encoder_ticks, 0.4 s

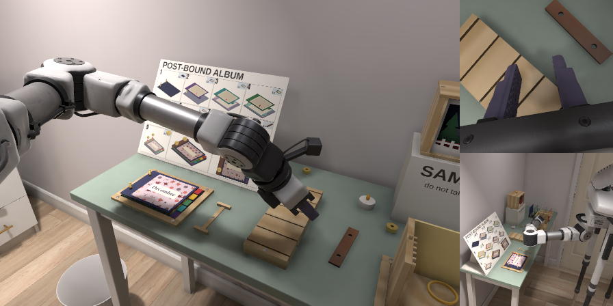R joints -30 89 100 129 133 61 -63, 643 -313 77, 44 -46 -77, -74 -67 -2, 35. Torso joints 633. Base. Camera 131 -333 468, 83 29 -48, 34 -94 1
1712,3058,3191,3511,3562,2746,1331,35,633,0,0,2048

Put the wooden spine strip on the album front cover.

1958,2971,3175,3392,3690,3046,998,35,633,0,0,2048
